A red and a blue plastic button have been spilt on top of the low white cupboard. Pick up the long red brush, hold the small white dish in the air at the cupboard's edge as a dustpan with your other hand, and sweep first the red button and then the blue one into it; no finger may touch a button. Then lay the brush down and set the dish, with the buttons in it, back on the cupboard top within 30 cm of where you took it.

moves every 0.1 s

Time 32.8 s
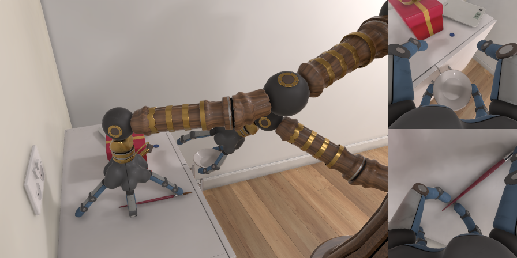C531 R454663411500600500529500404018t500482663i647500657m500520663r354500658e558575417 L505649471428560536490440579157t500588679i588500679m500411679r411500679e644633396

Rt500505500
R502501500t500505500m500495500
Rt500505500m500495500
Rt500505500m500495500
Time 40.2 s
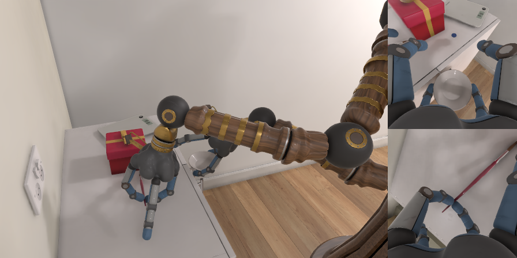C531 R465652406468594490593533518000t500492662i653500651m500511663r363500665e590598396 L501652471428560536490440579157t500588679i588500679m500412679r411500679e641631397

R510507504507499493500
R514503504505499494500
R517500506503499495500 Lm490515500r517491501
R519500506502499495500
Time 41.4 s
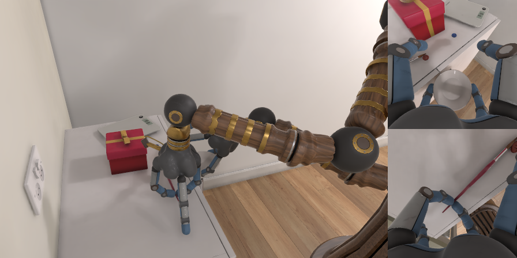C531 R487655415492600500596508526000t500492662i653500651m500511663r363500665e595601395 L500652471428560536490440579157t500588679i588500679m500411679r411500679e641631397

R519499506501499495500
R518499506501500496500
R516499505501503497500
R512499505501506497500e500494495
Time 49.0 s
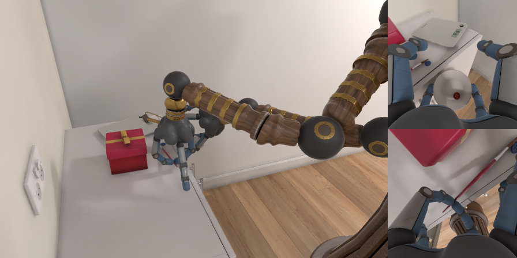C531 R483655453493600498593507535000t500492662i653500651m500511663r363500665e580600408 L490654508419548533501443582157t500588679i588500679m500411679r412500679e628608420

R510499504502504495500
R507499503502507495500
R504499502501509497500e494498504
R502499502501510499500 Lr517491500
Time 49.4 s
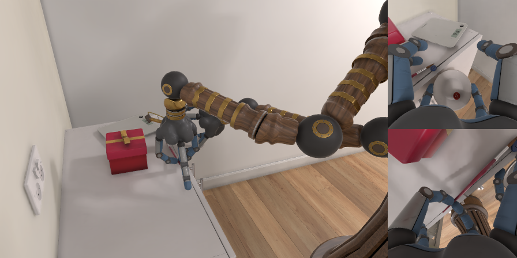C531 R486655455500600500596500526000t500492662i653500651m500511663r363500665e579599408 L490654508419548533500443582158t500588679i588500679m500411679r412500679e628608420

R501498503500509499500
R501498502500507500500
R501499501500506500500 Lm490516501r516491500
R501499501500505500500
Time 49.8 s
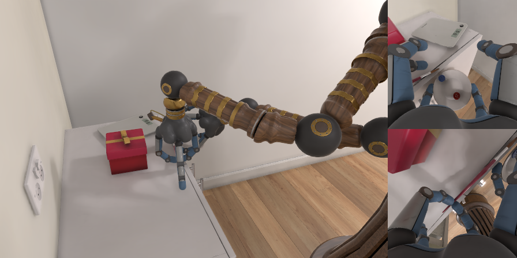C531 R486655456500600500599500515000t500492662i653500651m500511663r363500665e578598408 L490654508419548533500443582158t500588679i588500679m500411679r412500679e628608420

R501498501500503500500 Lm490517501
R502499500500502500500
Lr515490500
hold
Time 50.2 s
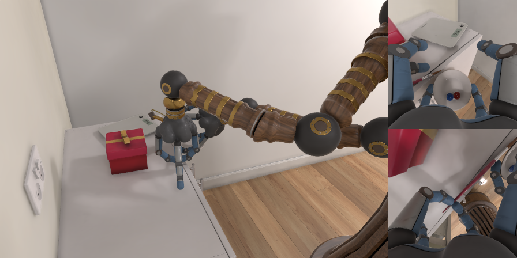C531 R486655456500600500599500511000t500492662i653500651m500511663r363500665e578598408 L490654508419548533500443582158t500588679i588500679m500411679r412500679e628608420

R501498500 Lm490517500
hold
Lm490517500
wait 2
L502497498
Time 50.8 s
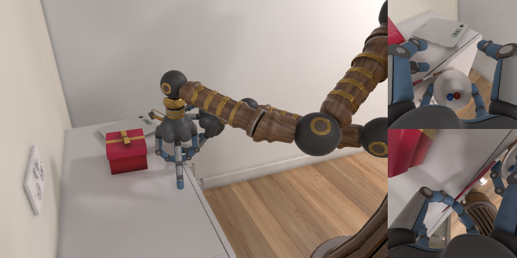C531 R486655456500600500599500511000t500492662i653500651m500511663r363500665e578598408 L490654508419548533500443582157t500588679i588500679m500412679r411500679e628608420

hold
hold
hold
R501499498
R500499497
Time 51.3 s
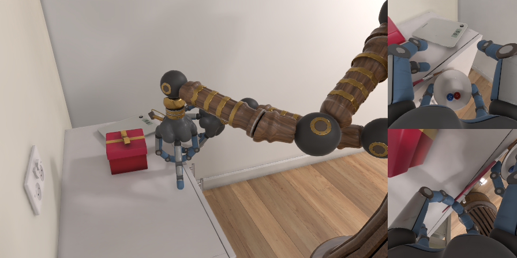C531 R486655456500600500599500511000t500492662i653500651m500511663r363500665e578598408 L490654508419548533500443582157t500588679i588500679m500412679r411500679e629609419

R500499494500499501500 L504498500
R500499492500498501500 L505497499
R500499488501498500500 L507494496501500499500
R499499483501498500500 L508490493501499497500
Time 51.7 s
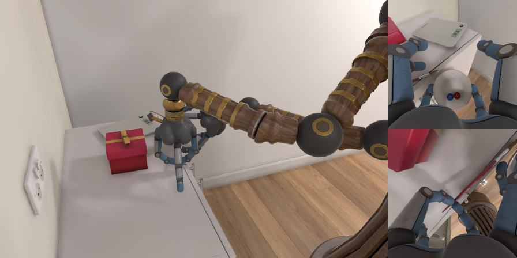C531 R485655453500600500599500513000t500492662i653500651m500511663r363500665e579598407 L491653508419548534500443582157t500588679i588500679m500412679r411500679e630611419

R499498477500497500500 L508487488501498496500
R500498473 L508483485502497496500m490516501
R500499469500498500500 L509483481502496496500
R500499464 L508481479501496496500
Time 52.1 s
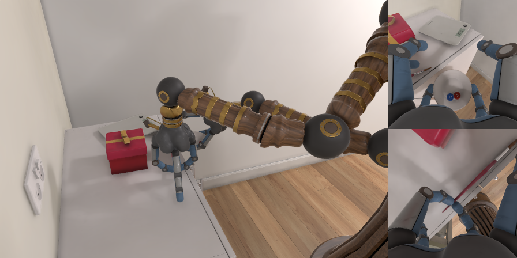C531 R485655441500600501599500517000t500492662i653500651m500511663r363500665e581596403 L495647501421552532493441581157t500588679i588500679m500411679r411500679e634616416

R498499461 L508482475501496497500
R497499457e504495492 L508483472501496498500
R496499455 L507485469500496499500
R496499453499499501500 L504485468499496500500
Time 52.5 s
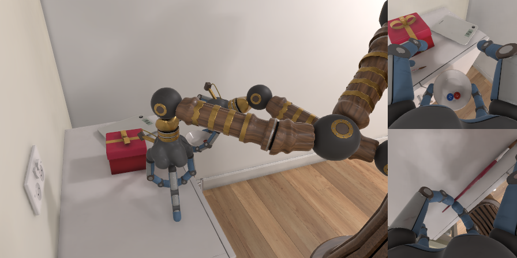C531 R483655423500600501599499517000t500492662i653500651m500511663r363500665e584594398 L498640490421555528487440579157t500588679i588500679m500411679r411500679e639621412

R494499453 L499489466499496500500
R493500455500499500500 L492492464500495500500
R491500457 L485496463500495500500
R489501458 L480497463500495500500
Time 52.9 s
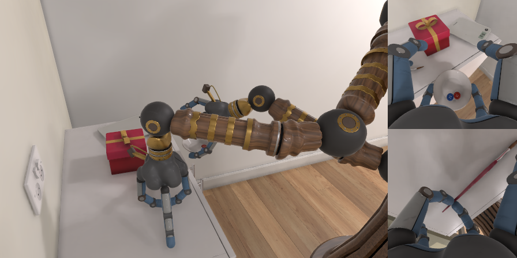C531 R479656403501600501598499518000t500492662i653500651m500511663r363500665e583588395 L494636474419555523482441579157t500588679i588500679m500411679r411500679e639624408

R487501460499499501500 L478498463500495500500
R487501461499498501500 L478498463500495500500
R489502464 L479499466500495500500m490517500
R490504469499499501500 L479499469500494500500
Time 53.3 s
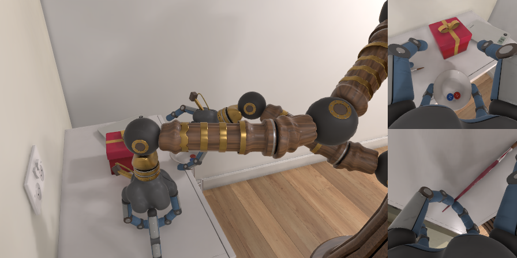C531 R473657386501600501598499520000t500492662i653500651m500511663r363500665e577581396 L484637458418555517476441577157t500588679i588500679m500411679r411500679e634623405

R493505477 L478500472500493501500
R496507485 L478501474500493501500
R498507490 L480502476499493500500m490516500
R499506494 L483500480500494500500
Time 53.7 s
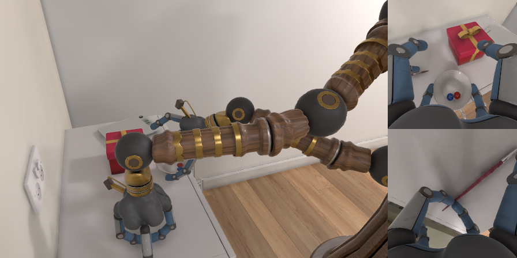C531 R470661378501600501598499521000t500492662i653500651m500511663r363500665e572578399 L474638446417555508468441574157t500588679i588500679m500412679r411500679e629620404

R500504496 L489500486500496500500
R501502498 L494499490500497500500
L498499495
hold
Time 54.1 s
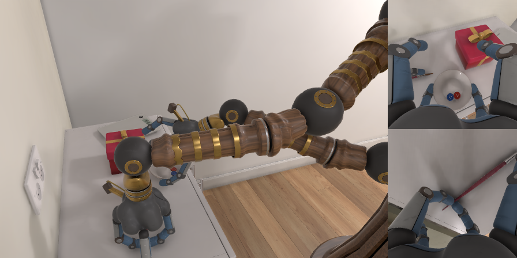C531 R470662377500600500598500521000t500492662i653500651m500511663r363500665e571578400 L470638442416555504465441573157t500588679i588500679m500412679r411500679e626618404

hold
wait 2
Lt500495501
R502499500 Lm494509501r510494501
Lt500496500
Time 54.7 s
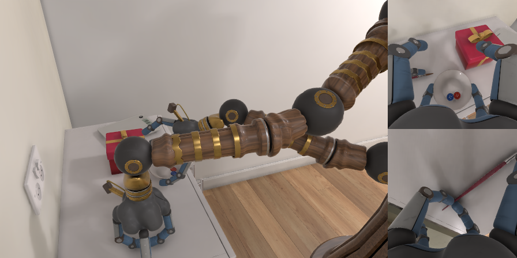C531 R470662377500600500598500521000t500492662i653500651m500511663r363500665e571578400 L470638442416555504465441573153t500585680i588500679m500412679r411500679e626618404

hold
Lt500499500m494511501
Lt500498500
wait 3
Rt500501499m500499499r499500499
Rt500499500m500499500r499500500
Rm500501500
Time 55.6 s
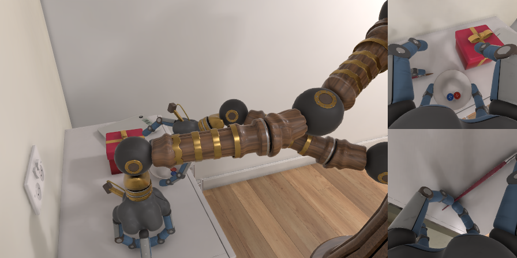C531 R470662377500600500598500521001t500491662i653500651m500512663r364500666e571578400 L470638442416555504465441573151t500582680i588500679m500411679r411500679e626618404

Rt500498500m500502500r499500499
Rt500498500m500503500
Rt500497500m500503500
Rt500491500i497500503m500507500r496500497
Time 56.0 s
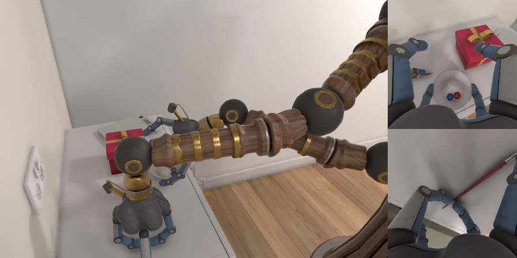C531 R470662377500600500598500521007t500488662i653500651m500515663r363500665e571578400 L470638442416555504465441573151t500582680i588500679m500411679r411500679e626618404

Ri495500505r493500495
Ri495500505m500504500r493500494
Ri496500504r495500496
hold
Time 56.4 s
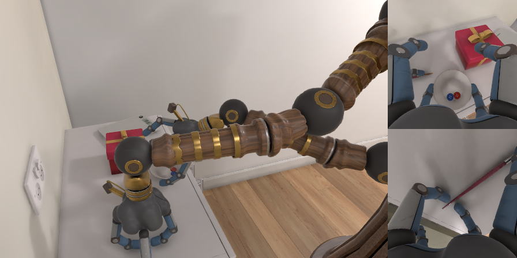C531 R470662377500600500598500521019t500481662i647500656m500519663r357500660e571578400 L470638442416555504465441573151t500582680i588500679m500411679r411500679e626618404

Rr497500497
Ri499500501r498500498
hold
R502497500
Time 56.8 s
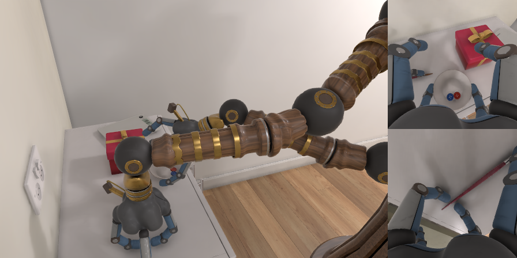C531 R470662377500600500598500521019t500481662i646500657m500519663r354500658e571578400 L470638442416555504465441573151t500582680i588500679m500411679r411500679e626618404

R502495500 L502500499
R502492500 L502502499
R502487500500499501500 L501504500
R504482500499499503500 L501506500
